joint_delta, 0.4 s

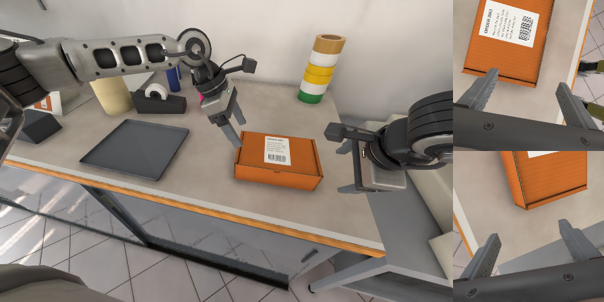R joints 120 50 -123 130 -107 65 -10, 417 -176 151, 42 3 -91, 90 6 42, 80. L joints 94 41 -92 99 -72 66 -32, 465 74 175, 3 -47 -88, -100 -7 0, 80. Torso joints 484. Base. Head 14 46. Camera 118 20 458, 68 17 -72, 25 -97 0

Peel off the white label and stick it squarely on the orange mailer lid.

done
